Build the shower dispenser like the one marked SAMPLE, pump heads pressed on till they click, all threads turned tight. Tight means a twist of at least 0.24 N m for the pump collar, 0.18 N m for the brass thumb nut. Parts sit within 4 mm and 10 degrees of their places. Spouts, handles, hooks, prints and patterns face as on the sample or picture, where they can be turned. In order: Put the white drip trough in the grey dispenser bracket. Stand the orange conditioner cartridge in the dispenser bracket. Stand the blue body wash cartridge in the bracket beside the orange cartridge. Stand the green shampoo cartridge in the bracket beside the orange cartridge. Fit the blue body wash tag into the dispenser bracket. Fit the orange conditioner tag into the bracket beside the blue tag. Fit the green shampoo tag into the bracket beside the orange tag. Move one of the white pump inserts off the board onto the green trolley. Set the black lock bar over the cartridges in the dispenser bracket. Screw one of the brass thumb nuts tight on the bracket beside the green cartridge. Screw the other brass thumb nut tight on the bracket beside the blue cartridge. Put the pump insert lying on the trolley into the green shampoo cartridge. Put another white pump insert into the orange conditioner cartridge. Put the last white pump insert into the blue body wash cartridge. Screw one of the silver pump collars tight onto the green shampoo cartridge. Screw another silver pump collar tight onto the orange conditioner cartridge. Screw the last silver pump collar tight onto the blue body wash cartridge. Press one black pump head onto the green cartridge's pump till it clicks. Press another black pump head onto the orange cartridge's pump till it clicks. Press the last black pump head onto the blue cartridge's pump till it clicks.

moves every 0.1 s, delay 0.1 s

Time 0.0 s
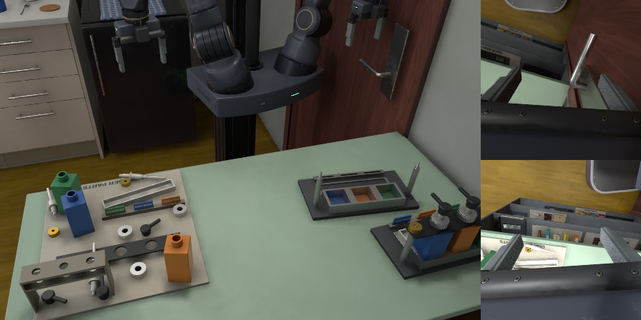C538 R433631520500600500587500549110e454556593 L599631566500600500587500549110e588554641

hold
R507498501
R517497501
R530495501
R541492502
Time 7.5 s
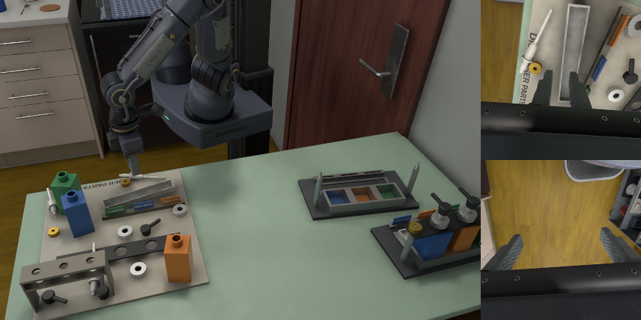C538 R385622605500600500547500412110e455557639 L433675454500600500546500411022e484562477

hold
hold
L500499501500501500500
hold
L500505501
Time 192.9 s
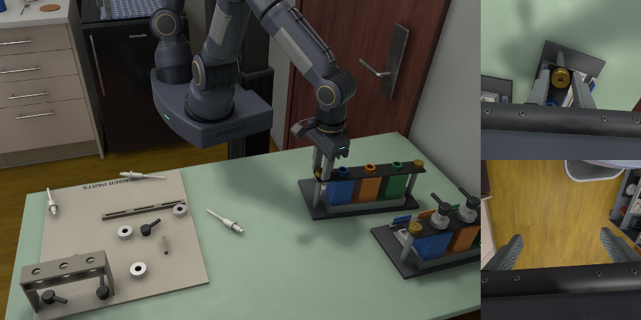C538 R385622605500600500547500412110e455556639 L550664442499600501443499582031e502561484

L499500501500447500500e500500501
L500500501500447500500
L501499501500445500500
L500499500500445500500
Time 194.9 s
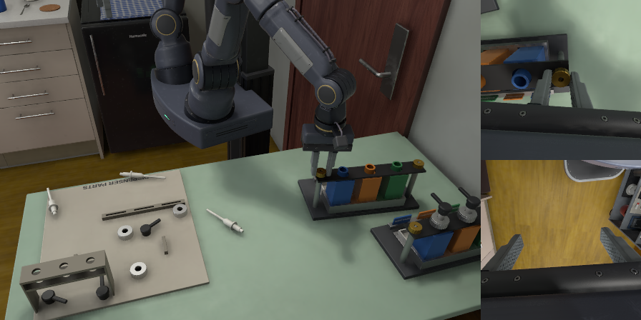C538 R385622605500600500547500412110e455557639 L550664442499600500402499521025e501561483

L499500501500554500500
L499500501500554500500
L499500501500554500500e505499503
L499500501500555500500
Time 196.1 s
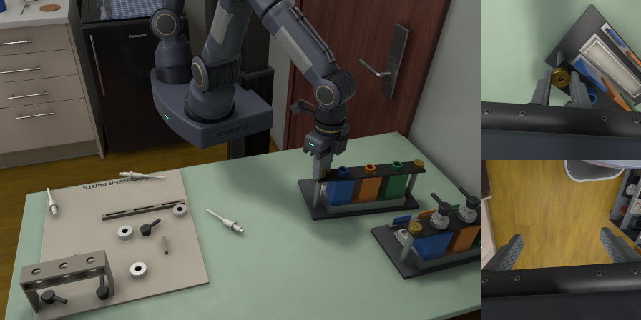C538 R385622605500600500547500412110e455556639 L551664442500600500583500555025e504560485

L499500502500556500500
L499500502500554500500
L499500502500547500500
L500500502500532500500
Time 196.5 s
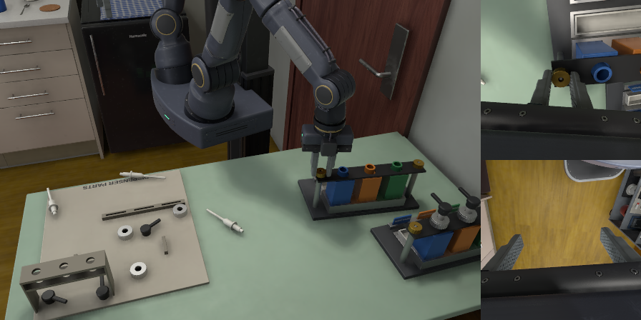C538 R385622605500600500547500412110e455556639 L550664442501600500598499483025e504560486

L500500502500522500500
L500500502500518500500
L500500502500518500500
L500500502500518500500
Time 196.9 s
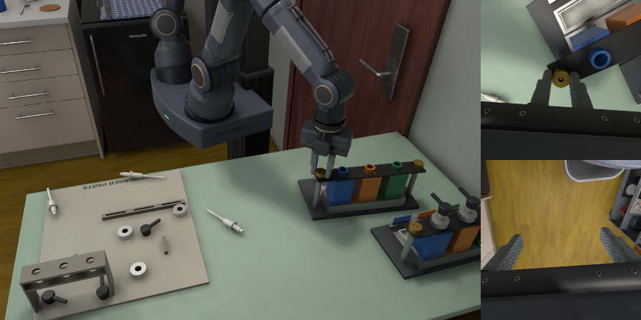C538 R385622605500600500547500412110e455556639 L550664442501600500590499457025e504560486

L500500502500525500500
L500500502500539500500
L500500502500550500500e505500503
L500500502500553500500
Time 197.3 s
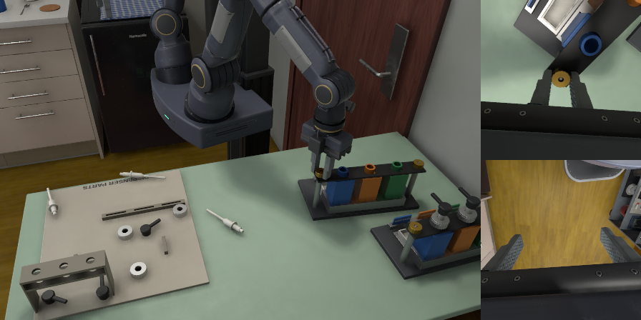C538 R385622605500600500547500412110e455556639 L550664442500600499562499422025e505560486

L500500502500555500500
L500500501500553500500
L500500501500555500500
L500500501500555500500
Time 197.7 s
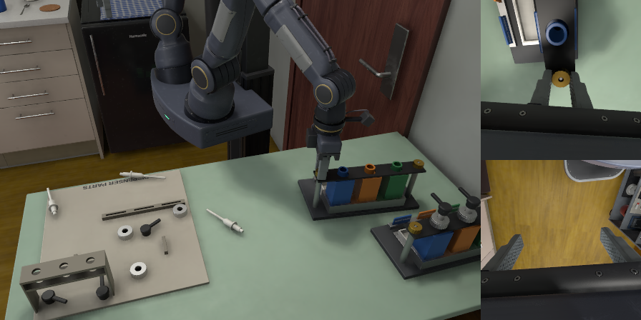C538 R385622605500600500547500412110e455556639 L550664442500600499488499401025e506560488

L500500501500542500500
L500500501500521500500
hold
hold
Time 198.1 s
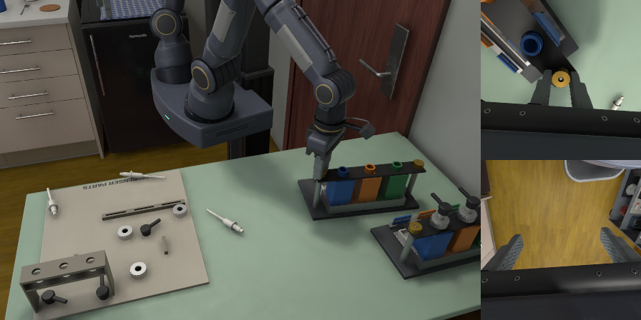C538 R385622605500600500547500412110e455556639 L550664442499600499443499418025e506560488

L500500501500500500510
L500500501500500500506
hold
hold
L500500500500496500500
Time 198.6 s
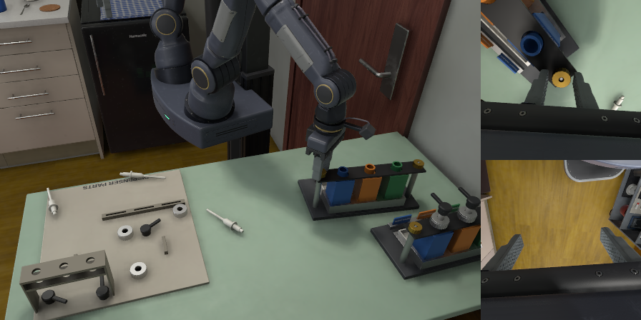C538 R385622605500600500547500412110e455556639 L550664442499600499443499418035e506560488

L500499500500478500500
L500499500500459500500
L499499500500448500500
L499499501500446500500
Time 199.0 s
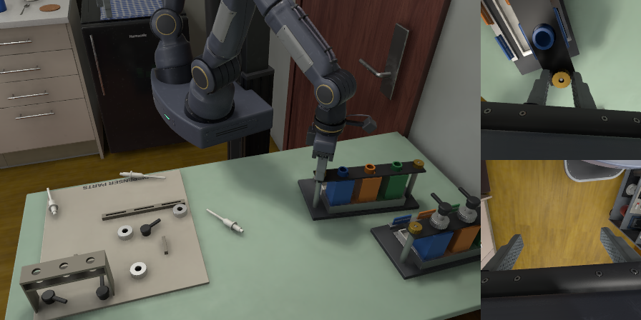C538 R385622605500600500547500412110e455556639 L550664442500600499480499402031e506560487

L500499501500446500500
L500500500500445500500
L500500500500446500500
L499499501500446500500
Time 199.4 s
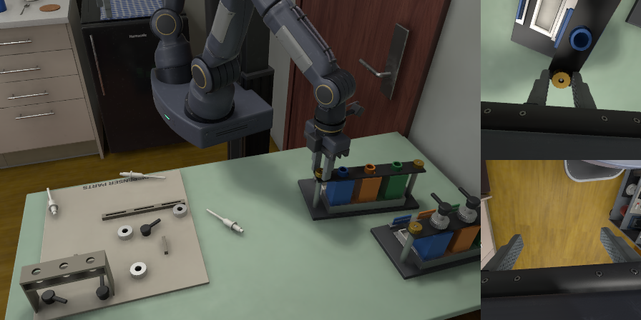C538 R385622605500600500547500412110e455556639 L550665442500600499563499423031e505560486

L499499501500446500500
L500499501501445500500e501501500
L500500501501446500500
L500500501500446500500
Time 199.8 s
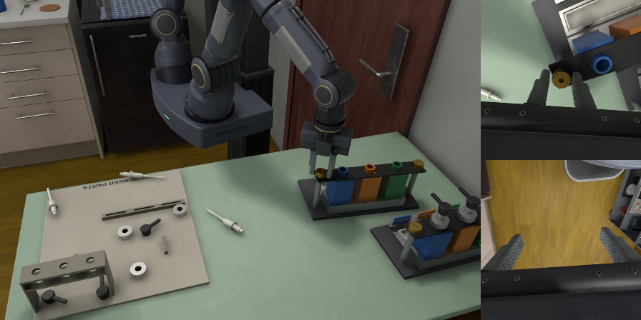C538 R385622605500600500547500412110e455556639 L550664442500600501599500489031e505560486

L499499500500445500500
L500499500500446500500
L500499500500445500500
L500500501500445500500
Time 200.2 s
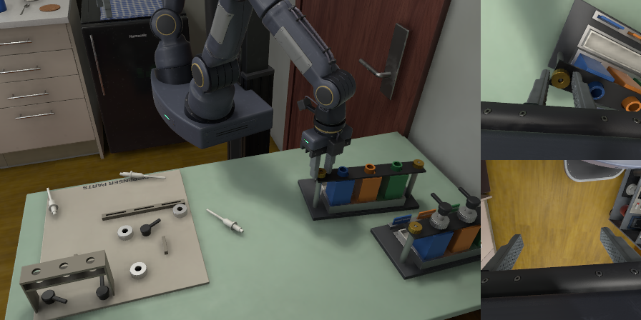C538 R385622605500600500547500412110e455556639 L550664442500600501583499555031e504560485

L500500501500446499500
L500500501500446499500
L499499500500445500500
L499499500500445500500
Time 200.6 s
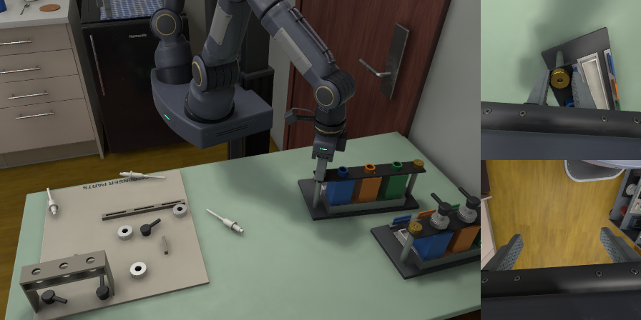C538 R385622605500600500547500412110e455556639 L550664442500600501510499599031e503561484

L500499500500446500500
L500500501500445500500e501500501
L499500501500446500500
L500499501500446499500
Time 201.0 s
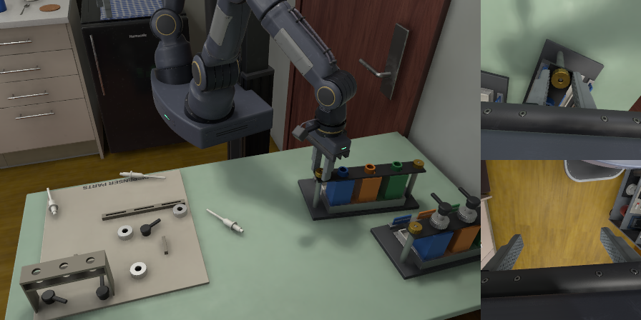C538 R385622605500600500547500412110e455556639 L550665442499600501445499583031e503561484

L499499500500445499500
L500499501500446500500
L500499501499445500500
L500499500500445500500
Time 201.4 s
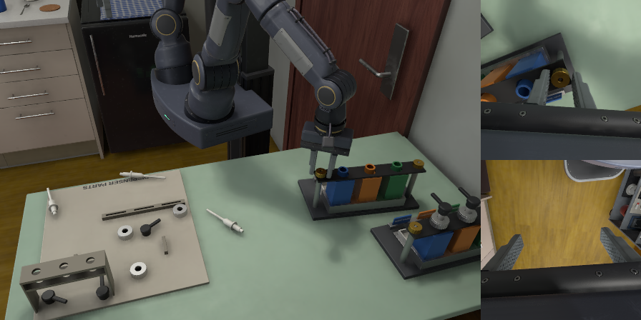C538 R385622605500600500547500412110e455557639 L550664442499600500400499509031e502561483

L499500500500446500500
L499500500500449500500
L500499501500468499500
L500499501
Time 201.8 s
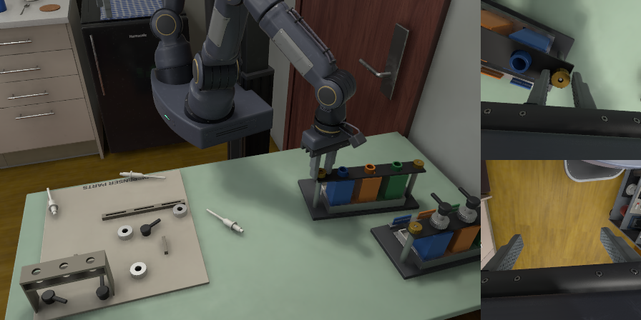C538 R385622605500600500547500412110e455557639 L550664442499600500416499446031e501561482

L500499501500498500500
L500499501500500500491
hold
hold
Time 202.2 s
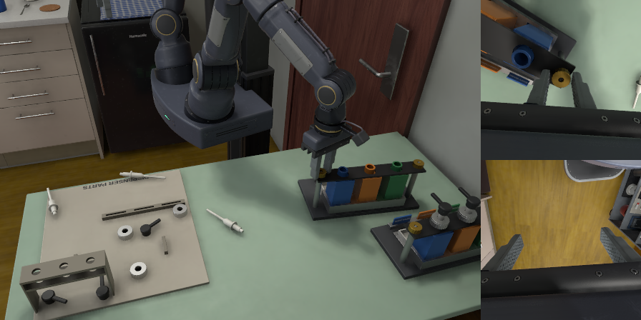C538 R385622605500600500547500412110e455557639 L550664442499600500417500444031e501561482

L499500500
L500500500500500500494
hold
L500500500500504500500
L500500501500522500500
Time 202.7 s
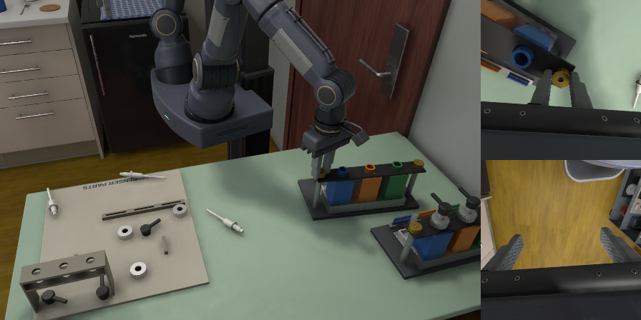C538 R385622605500600500547500412110e455557639 L550664442499600500417500445024e501561482

L500500501500542500500
L500500501500552500500
L499500501500555501500
L499500501500555501500
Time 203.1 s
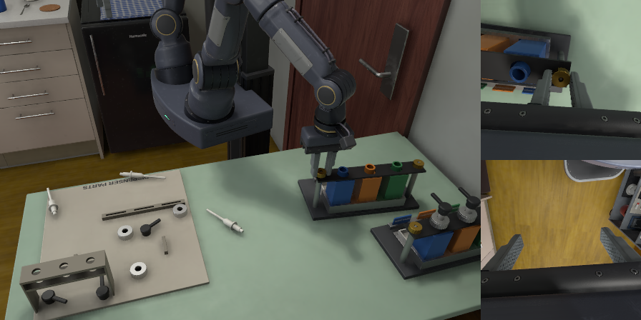C538 R385622605500600500547500412110e455557639 L550664442500600500400500501024e501561483

L499500501500554500500
L499500501500554500500
L499500501500555501500
L499500501500554501500e505499503
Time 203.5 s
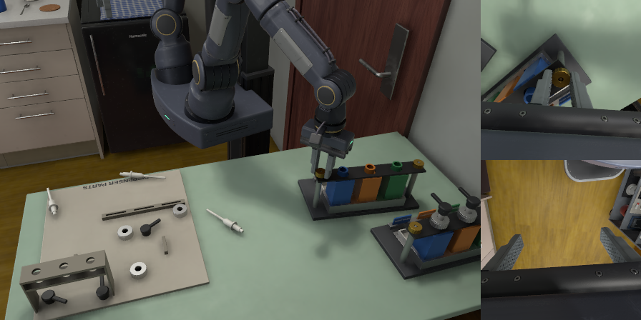C538 R385622605500600500547500412110e455557639 L551664442500600500429500571024e502561484

L499500501500555500500
L499500501500554500500
L499500501501554500500
L499500501501554500500
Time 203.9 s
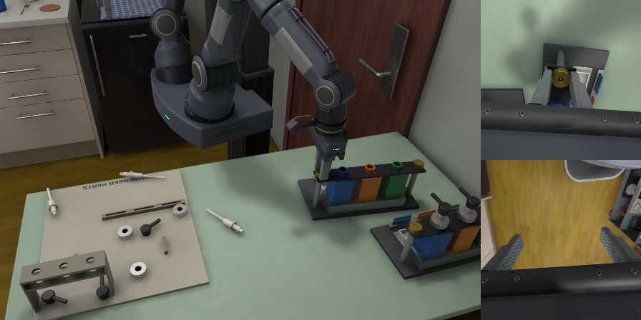C538 R385621605500600500547500412110e455556639 L551664442500600500492500600024e503560485

L499500501501555500500
L499500502501554500500
L499500502501554500500
L499500502501554500500
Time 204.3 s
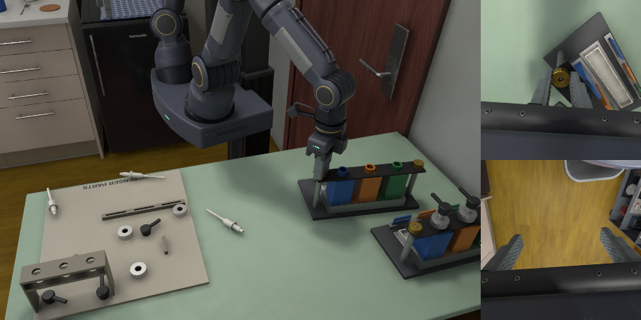C538 R385622605500600500547500412110e455556639 L551664442500600500565500576024e504560485

L499500502501555500500
L499500502501553500500
L499500502500554500500
L499500502500554500500
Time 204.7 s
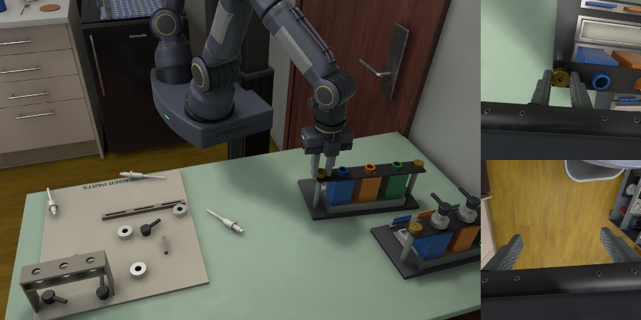C538 R385622605500600500547500412110e455556639 L550664442500600500600500508024e504560486

L500500502500554500500
L500500502500555500500
L500500502500554500500
L500500502500554500500e504500504
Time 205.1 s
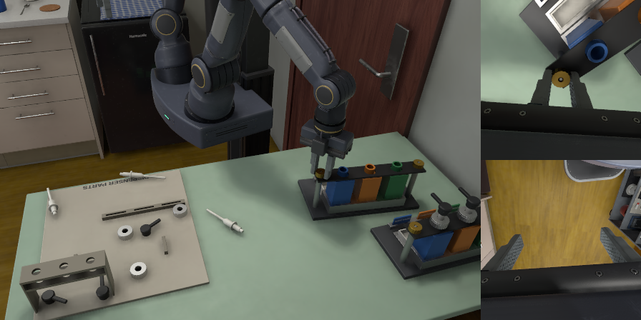C538 R385622605500600500547500412110e455556639 L550665442500600500570500429024e505560486

L500500502500555500500
L500500501500554500500
L500500501500555500500
L500500501500554500500
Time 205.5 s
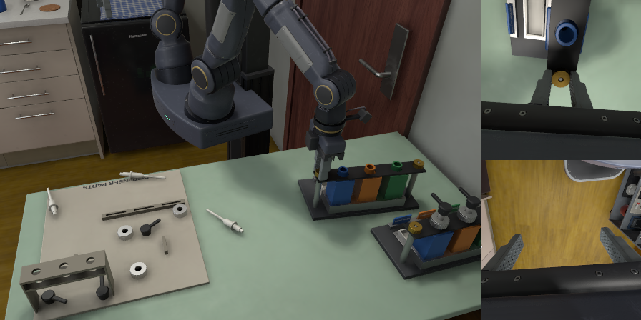C538 R385622605500600500547500412110e455557639 L550665442500600500498500400024e506560487

L500500501500550500500
L500500501500532500500
hold
L500500501500502500500
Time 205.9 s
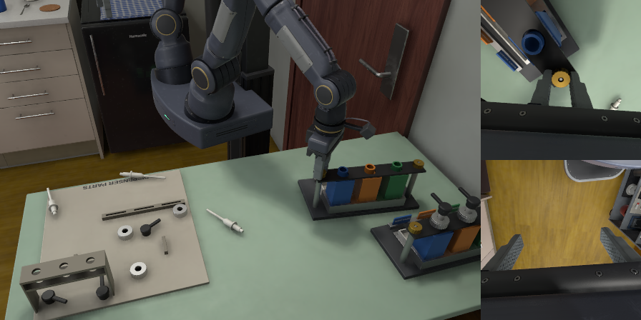C538 R385622605500600500547500412110e455557639 L550665442499600500444500417024e506560488

hold
L500500501500500500510
L500500501500500500507
hold
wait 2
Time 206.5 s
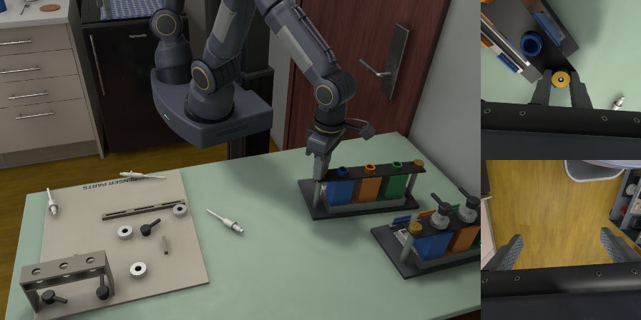C538 R385622605500600500547500412110e455557639 L550665442499600500444500417031e506560488

L500500500
hold
L500498500
L499498500499496500500
L500498500499478500500
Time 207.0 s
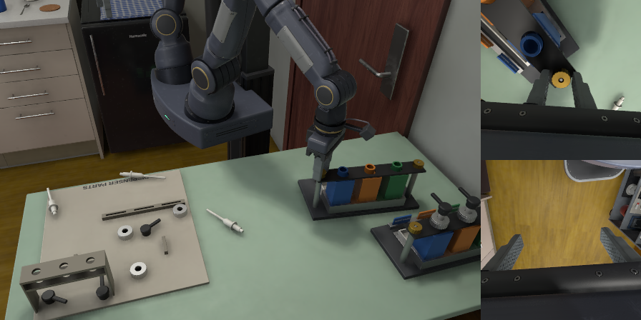C538 R385622605500600500547500412110e455557639 L550665442499600500445499416031e506560488

L500499500500459500500
L499499500500448500500
L499499501500446500500
L500499501500445500500
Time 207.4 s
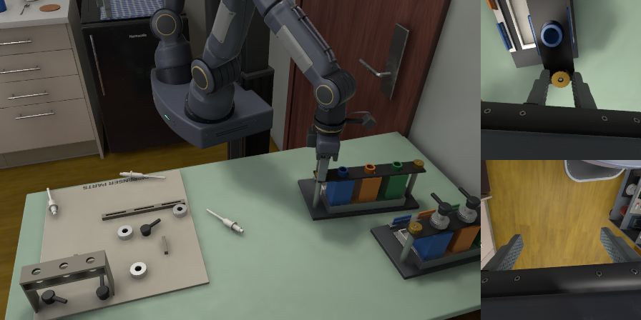C538 R385622605500600500547500412110e455557639 L550664442500600499499499400031e506560487

L500500501501446500500
L500500500500446500500
L500499500500446500500
L499499501500446500500e501499501
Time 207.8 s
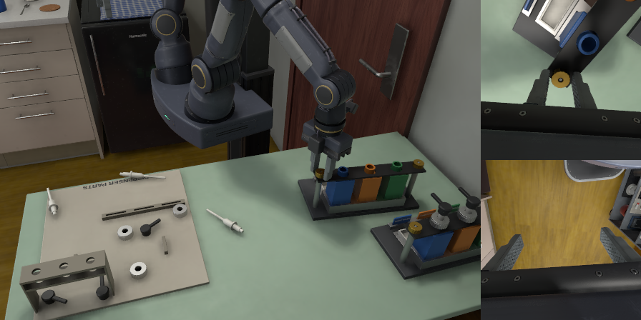C538 R385622605500600500547500412110e455557639 L551664442500600500571500429031e505560486

L499499501500446500500
L500499501500446500500
L500500500500446500500
L500500500500445500500
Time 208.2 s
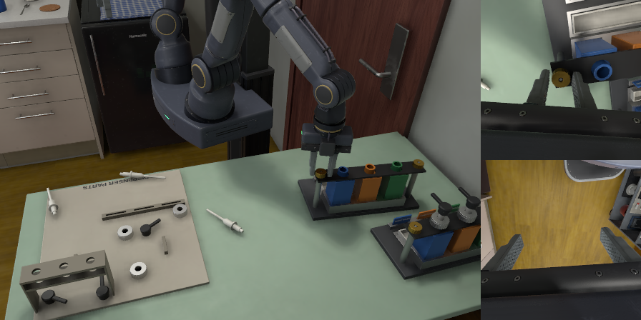C538 R385622605500600500547500412110e455556639 L550664442500600500600500509031e505560486

L499500501500446500500
L499499501500446500500
L500499501500445500500
L500499500500445500500
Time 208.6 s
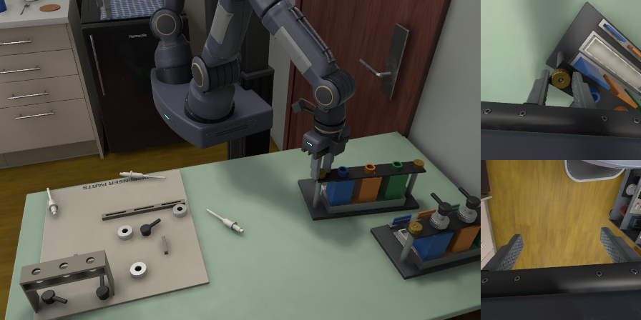C538 R385622605500600500547500412110e455556639 L550664442500600501564499577031e504560485

L500500500500446500500
L500500501500446500500
L500499501500446500500
L499499501500445500500
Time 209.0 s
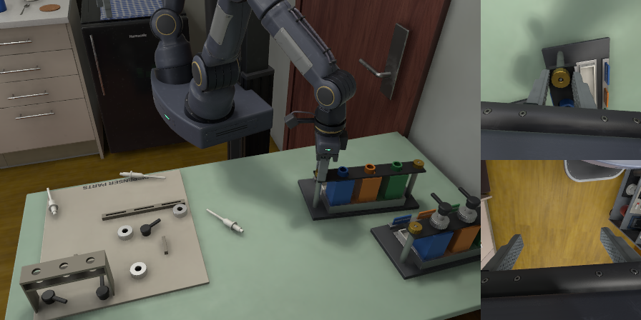C538 R385622605500600500547500412110e455556639 L550664442500600501491499600031e503560484

L499499500500445500500
L500500501500446500500e501500500
L500500500500446500500
L500499501500445500500
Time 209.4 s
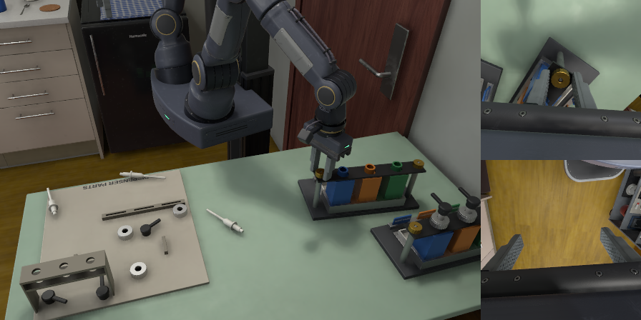C538 R385621605500600500547500412110e455556639 L550664442499600501423499564031e503561484

L499499500500445500500
L499499501500445499500
L500500501500447500500
L500499500500447500500
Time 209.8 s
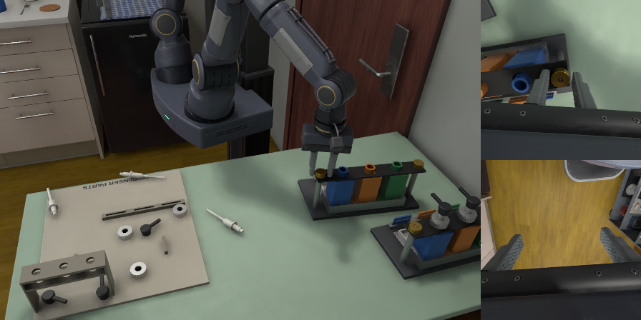C538 R385622605500600500547500412110e455556639 L550664442499600500400499490031e501561483

L500499500500450500500
L499499500500468500500
L499500501500487500500
hold
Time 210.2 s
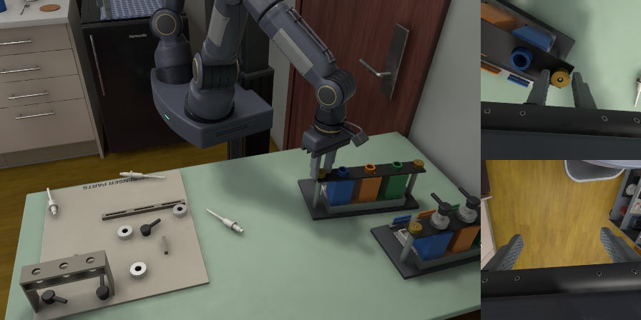C538 R385622605500600500547500412110e455556639 L550664442499600500417499445031e501561482

L500499501500500500490
hold
hold
hold
hold
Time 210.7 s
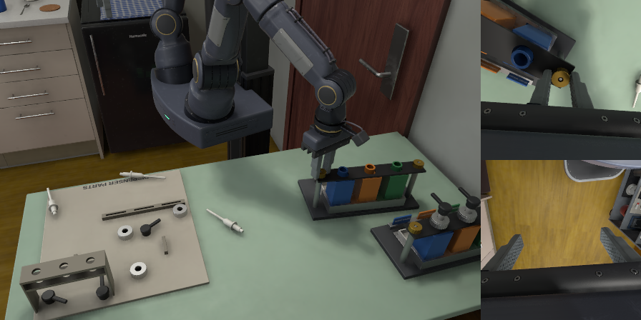C538 R385622605500600500547500412110e455556639 L550664442499600500417499445024e501561482

hold
L500499500500504500500
L500500500500522500495
L500500500500542500500
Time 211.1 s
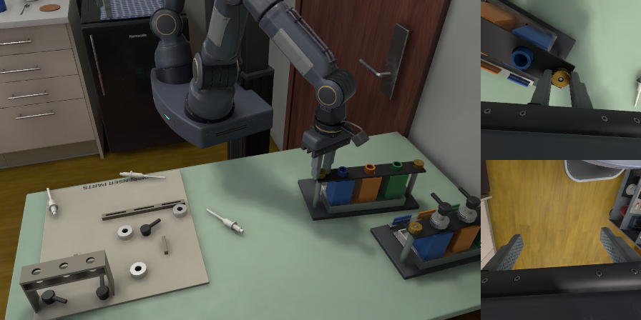C538 R385622605500600500547500412110e455556639 L550664442499600500410499456024e501561482

L500500500500552500500
L499500500500554500500
L499500500500554500500
L499500500500553500500
